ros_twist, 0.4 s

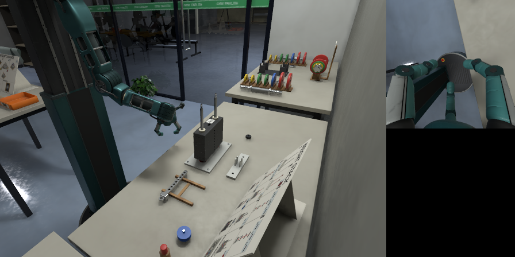R 272 207 88, -30 31 -90, 62 -65 -43, 60, tips 0 -38 152, 33 19 153, -33 19 153. Base. Camera 911 -471 636, -50 70 -51, 83 56 -4

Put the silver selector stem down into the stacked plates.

twist: {linear: {x: 0.000, y: -0.001, z: -0.001}, angular: {x: 0.00, y: 0.00, z: 0.00}}
gripper: {position: 0.060}
thumb: {thumb_x: 0.000, thumb_y: 0.000, thumb_z: 0.000}
index: {index_x: 0.000, index_y: 0.000, index_z: 0.000}
middle: {middle_x: 0.000, middle_y: 0.000, middle_z: 0.000}
cmd_vel: {linear: {x: 0.133, y: -0.016}, angular: {z: -0.635}}
